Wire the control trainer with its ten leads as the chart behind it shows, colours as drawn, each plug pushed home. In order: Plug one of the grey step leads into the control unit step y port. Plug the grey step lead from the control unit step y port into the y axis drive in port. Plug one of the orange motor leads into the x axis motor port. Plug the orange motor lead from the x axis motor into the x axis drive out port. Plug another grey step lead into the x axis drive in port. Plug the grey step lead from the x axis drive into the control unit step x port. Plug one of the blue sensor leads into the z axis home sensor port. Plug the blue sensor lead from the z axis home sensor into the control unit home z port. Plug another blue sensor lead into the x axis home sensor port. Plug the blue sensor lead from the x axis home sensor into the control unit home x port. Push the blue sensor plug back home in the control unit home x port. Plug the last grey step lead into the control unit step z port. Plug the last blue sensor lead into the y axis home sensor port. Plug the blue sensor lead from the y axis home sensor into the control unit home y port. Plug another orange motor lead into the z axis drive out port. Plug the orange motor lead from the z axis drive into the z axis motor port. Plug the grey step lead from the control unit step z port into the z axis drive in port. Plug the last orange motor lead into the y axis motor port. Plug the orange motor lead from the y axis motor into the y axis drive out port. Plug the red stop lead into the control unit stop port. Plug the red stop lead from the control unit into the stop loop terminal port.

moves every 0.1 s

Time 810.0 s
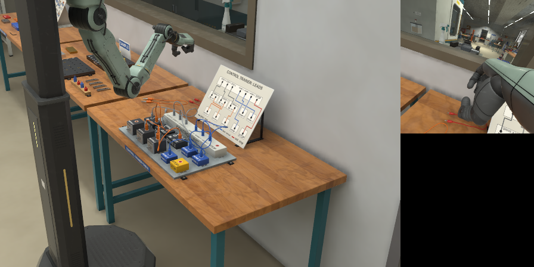C526 R477690877498588547580474553013t522533629i523579631m508552589r487548579e421695770

B446500500
B443500500
B441500500
B442500500
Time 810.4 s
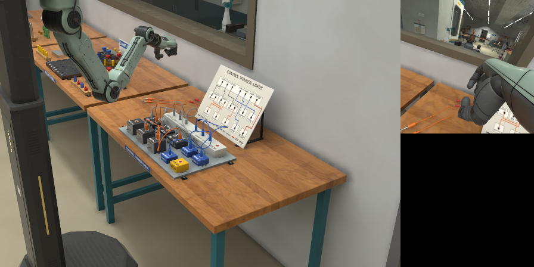C526 R455689863498588547580474553013t522533629i523579631m508552589r487548579e400695757

B446500500
B451500500
B457500500
B465500500
